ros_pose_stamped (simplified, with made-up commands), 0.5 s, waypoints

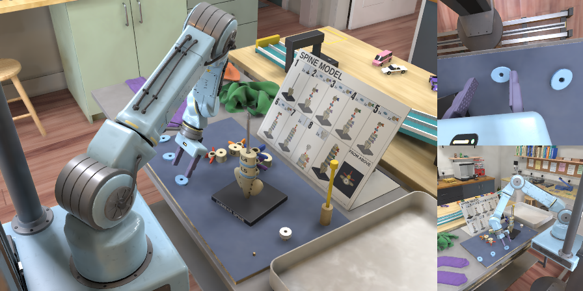R 350 318 68, -51 -5 -86, -9 100 0, 59. Base. Camera -49 -666 871, 39 72 -58, 87 -49 -2
pose: {position: {x: 0.3502, y: 0.3180, z: 0.0676}, orientation: {x: 0.043, y: -0.962, z: 0.012, w: 0.268}}
gripper: {position: 0.0589}
base: {forward: 0.0000, left: 0.0000, turn_left: 0.000}

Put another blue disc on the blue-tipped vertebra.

pose: {position: {x: 0.3507, y: 0.3174, z: 0.0302}, orientation: {x: 0.032, y: -0.963, z: 0.008, w: 0.267}}
gripper: {position: 0.0549}
base: {forward: 0.0000, left: -0.0005, turn_left: 0.000}
